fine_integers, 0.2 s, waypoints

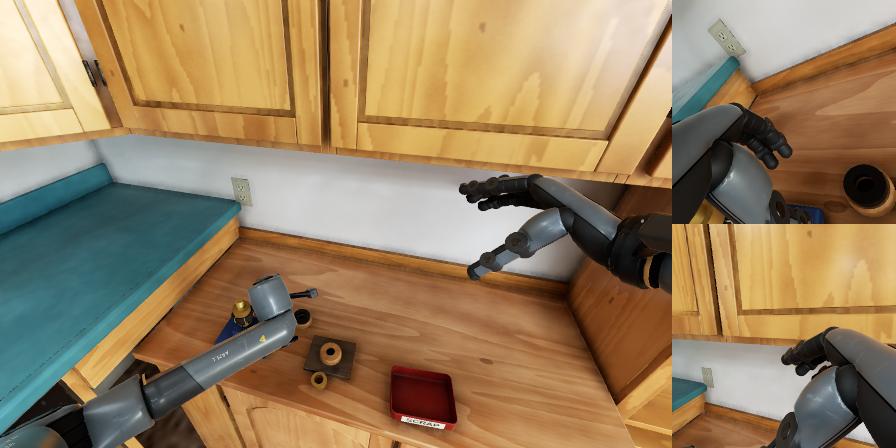R 478 -46 514, 19 75 -64, 92 9 38, 96, tips 17 -13 122, 29 106 123, 6 107 125, -18 107 121. L 595 343 108, 16 6 -99, -76 -63 -16, 54, tips 17 -11 124, 27 -82 125, 6 -81 125, -13 -40 67. Base. Camera 134 28 722, 79 26 -55, 31 -95 0
47833,-4559,51395,-15617,-20482,-11178,9600,1684,-1271,12193,2906,10596,12350,560,10699,12461,-1797,10679,12108,59455,34269,10753,-27297,12878,-1766,5351,1697,-1112,12378,2671,-8164,12491,560,-8063,12457,-1313,-4048,6667,0,0,0

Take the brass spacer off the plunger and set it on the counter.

47853,-4555,51396,-15629,-20486,-11177,9600,1682,-1267,12195,2905,10594,12351,560,10697,12462,-1797,10676,12109,56585,36916,13755,-26824,12664,-2309,5230,1697,-1266,12378,2671,-8164,12391,560,-8163,12457,-1352,-4045,6679,4,0,2
